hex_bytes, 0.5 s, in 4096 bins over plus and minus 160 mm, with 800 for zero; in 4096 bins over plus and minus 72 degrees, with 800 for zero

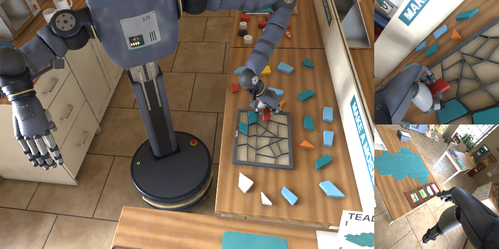R -394 573 440, 0 100 0, 36 0 -93, 96, tips 15 -12 123, 21 106 124, 4 106 125, -13 107 122, -28 104 102. L 249 943 819, -7 99 8, -99 -8 7, 15, tips 17 -25 107, 17 -67 108, 6 -45 63, -10 -43 56, -22 -42 51. Base. Camera 978, -7 76 64, 100 9 0

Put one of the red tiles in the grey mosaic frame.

800800800800800800000800800800800800800800800800800800800800800800AE5AA38577CC7F08BAFFF800800800800800800800800800800800800800800800800800800
